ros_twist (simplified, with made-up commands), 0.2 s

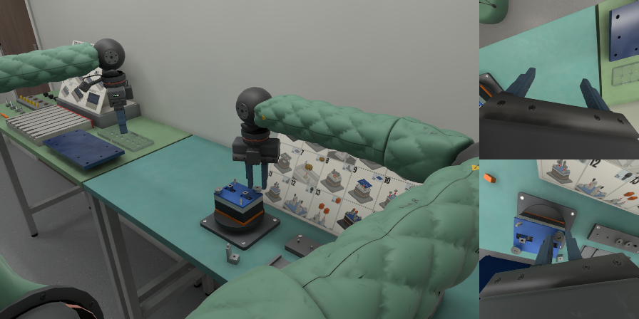R 756 -8 980, 0 0 -100, 26 -96 0, 24. L 785 459 1065, 0 0 -100, 71 71 0, 88. Camera 6 -389 1487, 77 44 -46, 47 -88 -5

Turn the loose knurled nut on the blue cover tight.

right_twist: {linear: {x: -0.004, y: -0.001, z: -0.001}, angular: {x: -0.01, y: 0.00, z: 2.07}}
right_gripper: {position: 0.024}
left_twist: {linear: {x: -0.002, y: 0.000, z: 0.002}, angular: {x: 0.00, y: 0.00, z: 0.00}}
left_gripper: {position: 0.088}
